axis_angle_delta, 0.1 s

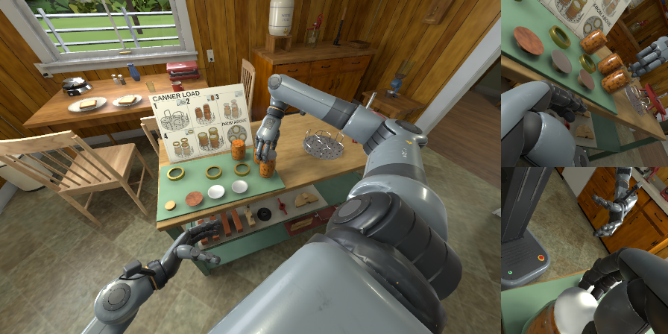R 465 -398 133, 0 0 -100, -32 95 0, 61, tips 17 6 124, 27 84 125, 6 83 125, -13 40 64. L 314 -75 85, -46 -88 -11, -86 41 31, 96, tips 17 11 122, 29 -104 124, 6 -104 125, -18 -104 121. Base. Head -37 46. Camera 114 -49 564, 55 -42 -72, -60 -80 0

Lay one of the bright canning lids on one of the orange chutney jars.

right position: 0.0 0.1 -0.3; rotation: -0.93 0.36 0.00 0.1; gripper: 5.8; thumb: 0.0 0.2 0.0; index: 0.0 -0.1 0.0; middle: 0.0 -0.1 0.0; ring: 0.0 0.0 0.0
left position: 0.0 0.0 0.0; index: 0.0 0.0 0.0; middle: 0.0 0.0 0.0; ring: 0.0 0.0 0.0
base: 0.0 0.0 0.0
